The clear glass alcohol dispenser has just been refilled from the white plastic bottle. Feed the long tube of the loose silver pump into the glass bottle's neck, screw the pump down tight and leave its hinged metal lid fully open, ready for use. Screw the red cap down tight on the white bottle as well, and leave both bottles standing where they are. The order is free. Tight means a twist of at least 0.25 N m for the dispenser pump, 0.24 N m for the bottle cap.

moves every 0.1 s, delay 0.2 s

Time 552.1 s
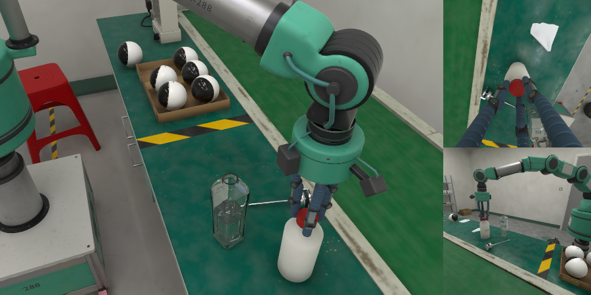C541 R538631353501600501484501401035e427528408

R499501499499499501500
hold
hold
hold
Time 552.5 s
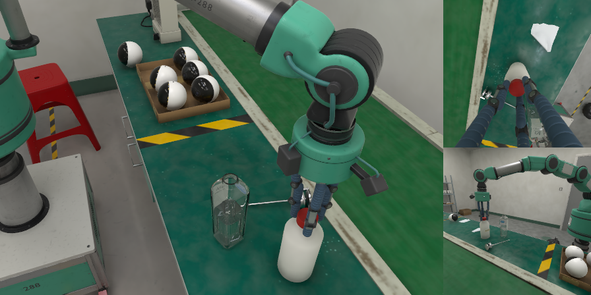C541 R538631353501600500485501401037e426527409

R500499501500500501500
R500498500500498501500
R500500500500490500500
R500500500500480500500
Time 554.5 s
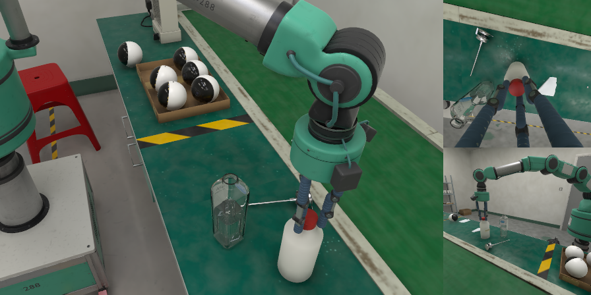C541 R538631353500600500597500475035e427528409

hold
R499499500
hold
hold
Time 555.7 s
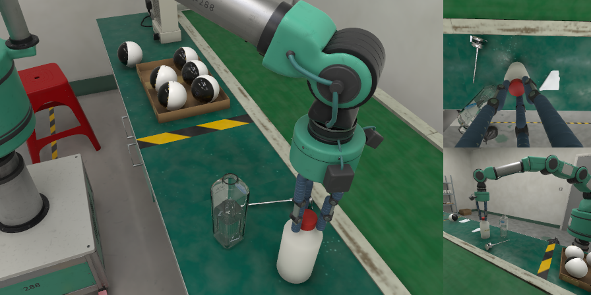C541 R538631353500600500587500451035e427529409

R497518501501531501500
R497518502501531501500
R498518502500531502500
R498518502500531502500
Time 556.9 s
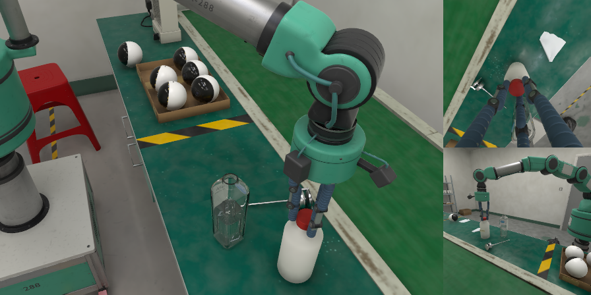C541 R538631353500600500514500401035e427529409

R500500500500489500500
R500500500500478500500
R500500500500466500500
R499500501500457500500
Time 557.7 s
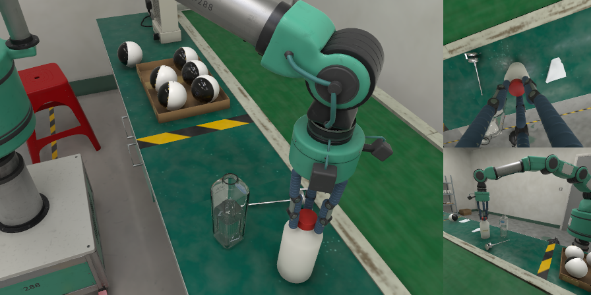C541 R538631353500600500584500446035e427528409

R499500500500462500500
R499500500500473501523
R500500500500485500500
R500500500500495500500
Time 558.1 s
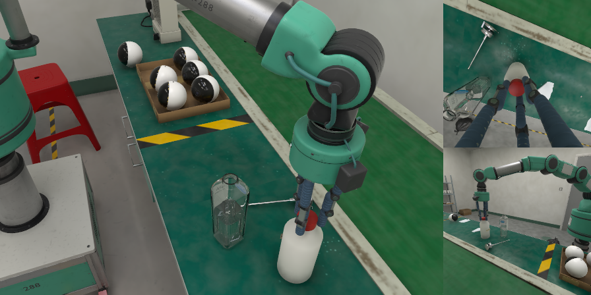C541 R538631353500600500600500499035e427528408

hold
hold
hold
hold
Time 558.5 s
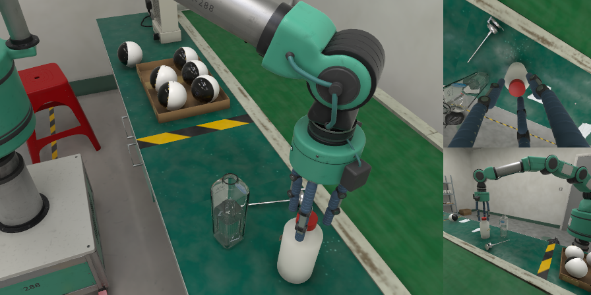C541 R538631353500600500600500503058e427528408

hold
R500494501
R500488503
R502479509
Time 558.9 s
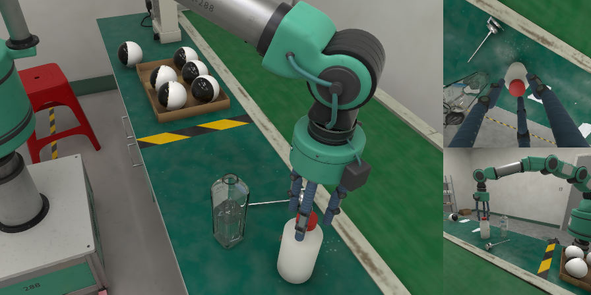C541 R538630353500600500600500503058e427528409

R504475516
R506479526500499500500
R506490533
R508507537
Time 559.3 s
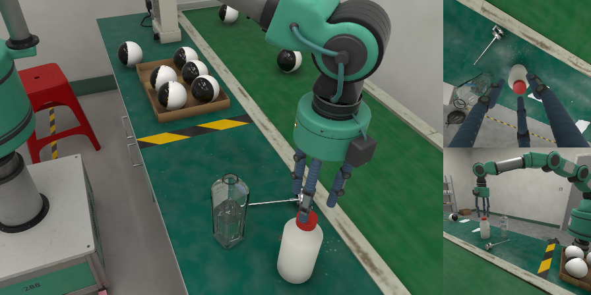C541 R540621360500600500600500504058e426522413

R508522537500499500500
R508534538
R508538538
R508542537
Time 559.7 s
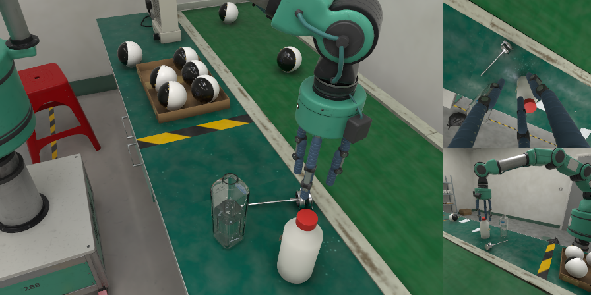C541 R543629376500600500600500505058e428521421

R508542535501499499500
R506537530
R505531522500499499500
R503522514
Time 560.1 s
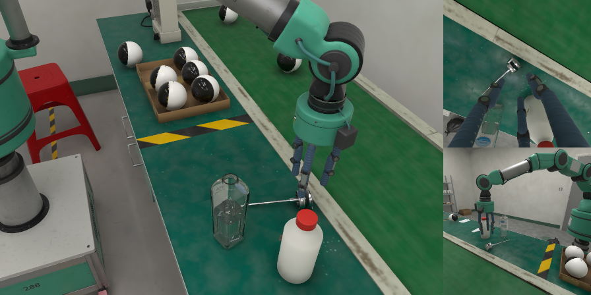C541 R547647391500600500600500506058e433527427

R501515508
R500506502
hold
hold
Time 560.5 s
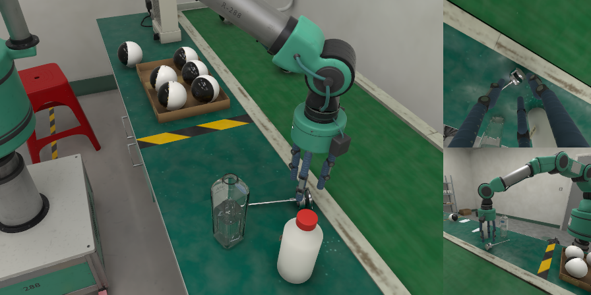C541 R547654395501600500600499506058e434530429

hold
R500503500
R500507501
R500513501
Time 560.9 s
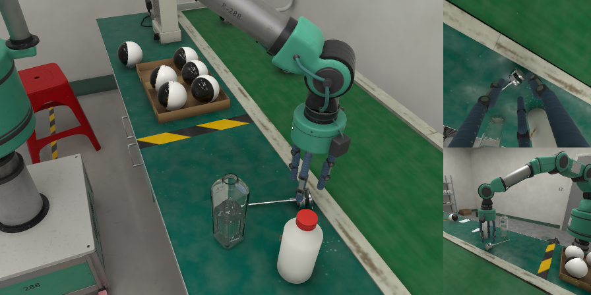C541 R548654395501600500600499506058e434530429

R501517501500500501500
R501520501
R501520502
R500513502500500500500
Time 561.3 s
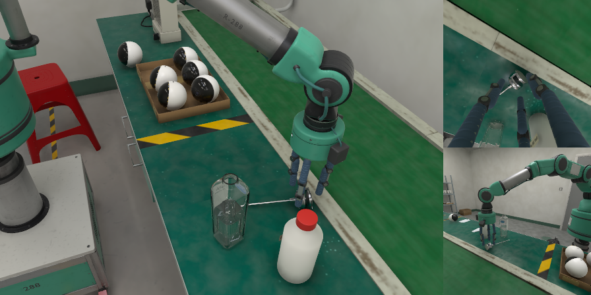C541 R548661395500600500600500506058e436536429

R500509501
hold
R500500500
R500500500500500500476
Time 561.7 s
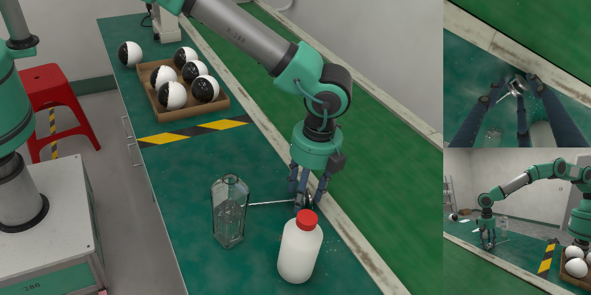C541 R548666396499600500600501506058e437539429

R500500500
hold
hold
hold
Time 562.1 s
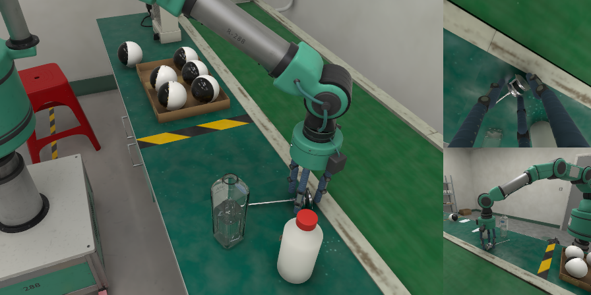C541 R548666396499600500600501506054e437539429

hold
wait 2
R499496500
R497490501
R495480501501499499500
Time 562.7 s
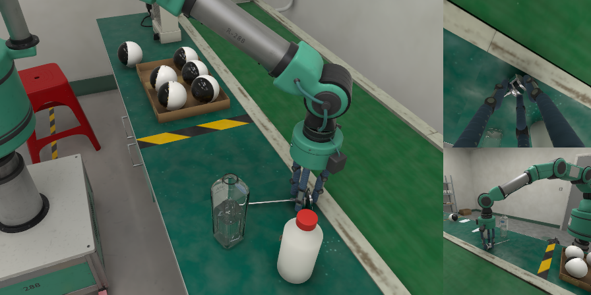C541 R548665396499600500600501506042e437539429

R494471502502498498500
R494460501505497497500
R495451501507495495500
R496445500510493493500
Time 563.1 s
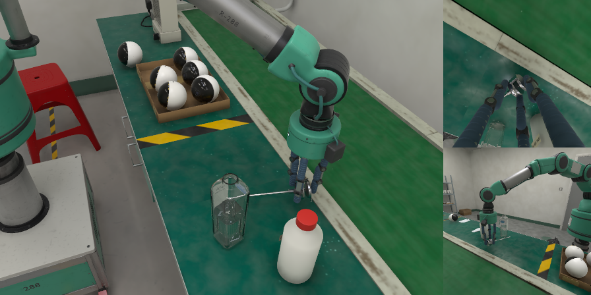C541 R546654396503600503600497509042e433527428

R497443500512491491500
R497441499513490490500
R497440499513490489500
R498440499512491488500
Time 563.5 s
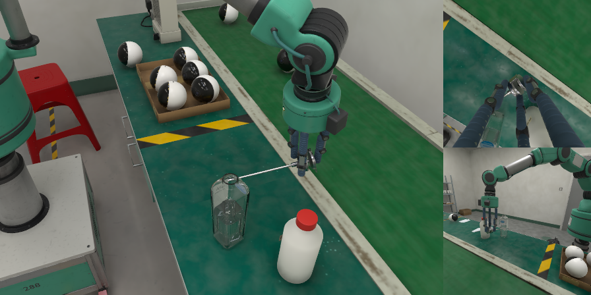C541 R544630396514597519596482520042e423510424

R498441499512491488500
R498440499512491487500
R498440498512491486500
R495442496511491486500
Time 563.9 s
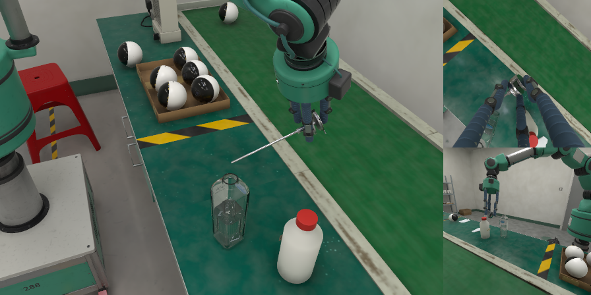C541 R543604396528588537588461527042e413498419

R491448494511491485490
R483457489512490482500
R474468482513490480500
R464480476514491478500
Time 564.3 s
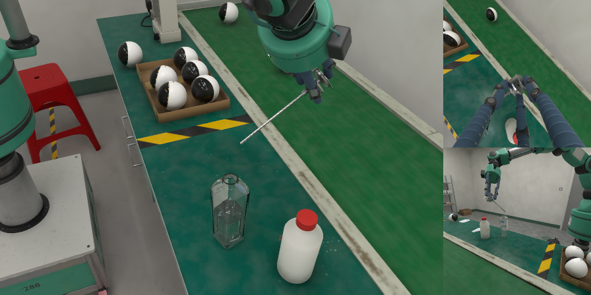C541 R539582393541573554572438530042e403490414

R457487472514491476500
R454490468514492474500
R454493468513492474500
R456495470512494476500
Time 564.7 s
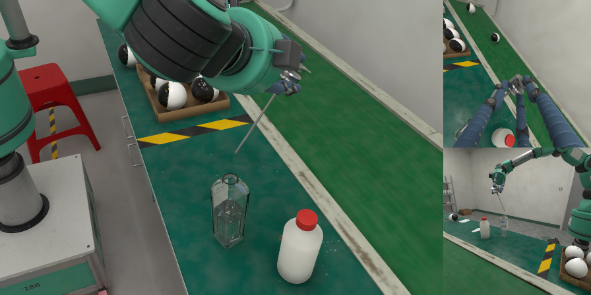C541 R522575382554545571542412523042e391489402

R460498473511495478500
R469503479509497482500
R479506485506498488500
R489506493503499493500
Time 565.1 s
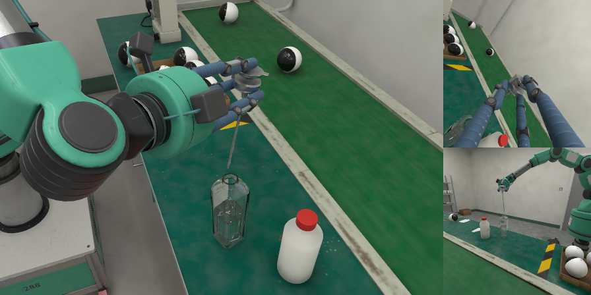C541 R506574371559516579511401512042e385496391

R496506497
Re499512501
Re498510502
Re499506502
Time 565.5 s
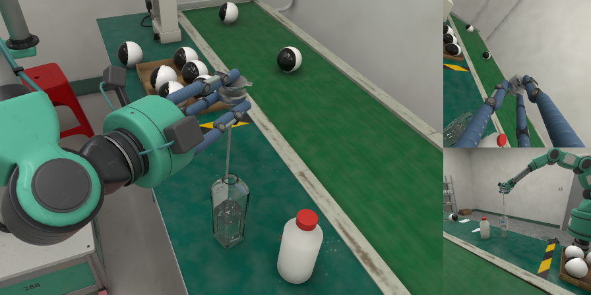C541 R503577369559510580505401509042e385500388

Re499504501
Re499505501
R500500501
Re500504501
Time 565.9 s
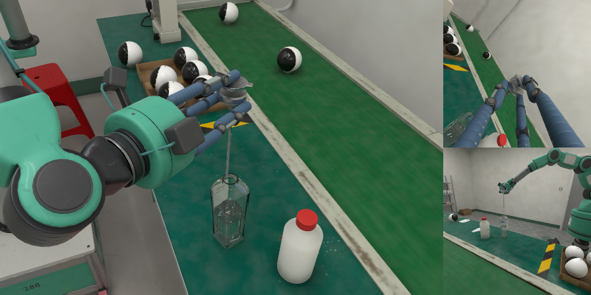C541 R503577369559510580505401509042e385501388

hold
R500499500501500500500
R500500500502500499500
R500503500502500498500
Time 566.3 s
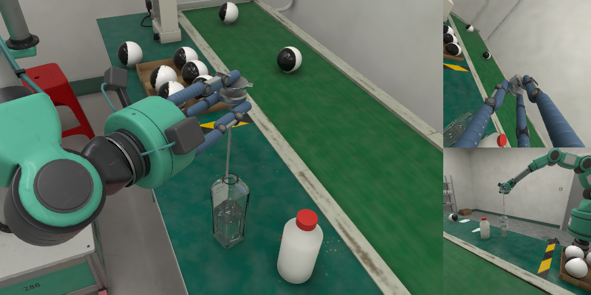C541 R503577369559510580505400509042e385501389

R499506501503500497500
R499510501503500497500
R500516500
R500525500501500500500
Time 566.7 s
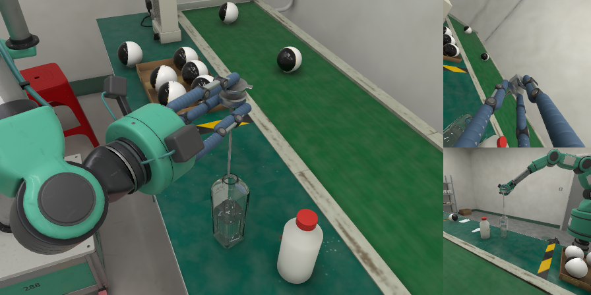C541 R503579369560505580501400505041e386505387

R500533501
R500542500
R500547500
R500550500
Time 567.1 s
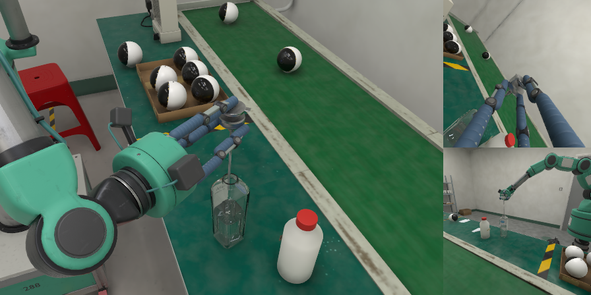C541 R503593369559504580501400504041e389513384

R500548500
R500540500
R500527500
R500514501
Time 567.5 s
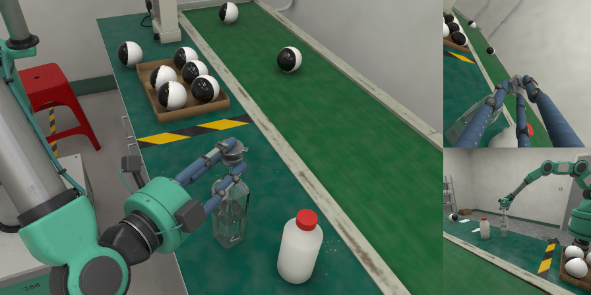C541 R503613369559504581501400504041e393527380

R499505501
hold
R500499500
hold
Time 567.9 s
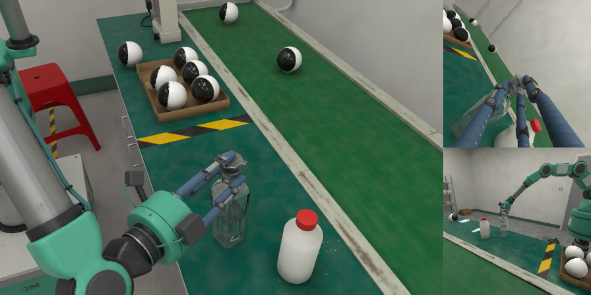C541 R503617369560504580501400504041e393529379

hold
R500502499
R500505499
R500508500
R500510501
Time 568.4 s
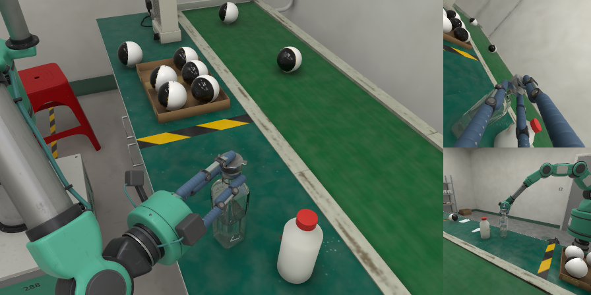C541 R503618369560504580501400504041e394530379

R500510500
R499508500
hold
R500500500
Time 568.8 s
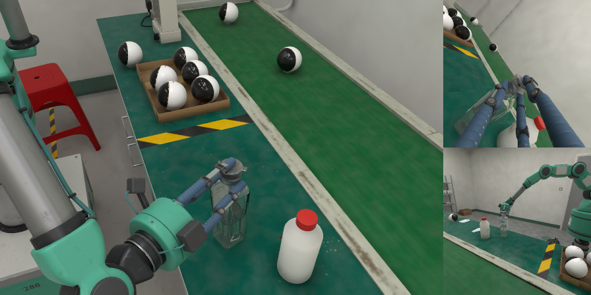C541 R503622369559504580501400504041e394533378

hold
hold
R500500500500500500513
hold
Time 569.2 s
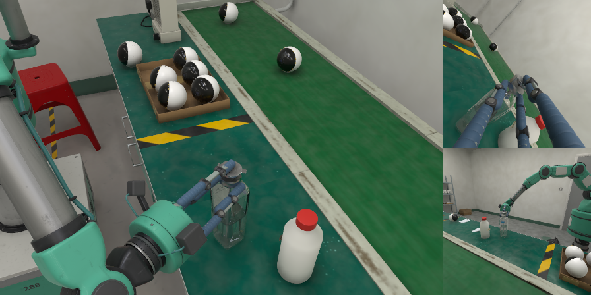C541 R503623369560504580501400504041e394533378

hold
hold
hold
hold
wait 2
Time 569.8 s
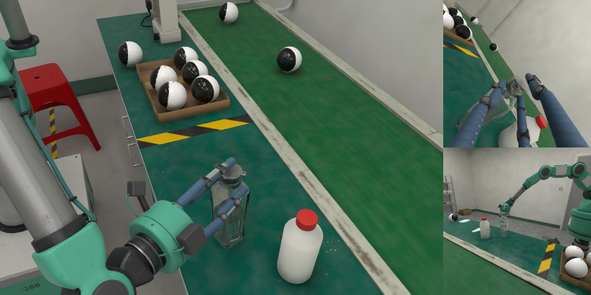C541 R503623369560504580501400504054e394533378

R498499498
R495497494500500500505
R491495489497499499500
R489493486492499498507
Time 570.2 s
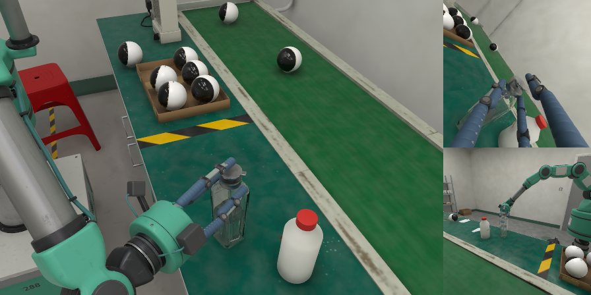C541 R502623369560504580501400504054e394533378

R489488485482498495500
R489484486471496492500
R493481490461491490500
R496482495455487489500
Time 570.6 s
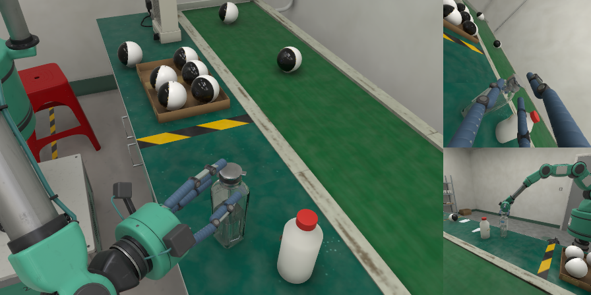C541 R498619363559516580495403523061e388523378

R500484500452481487500
R502487504451475487500
R506491507453469488500
R507493510455465490500
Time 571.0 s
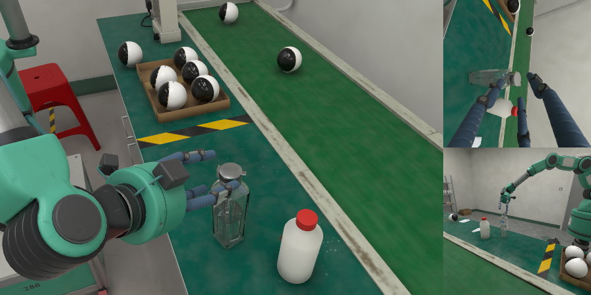C541 R496612361549555567468440573061e384503392

R508495511458461492500
R509495512460458495500
R509499511463455499500
R509501511466454503500
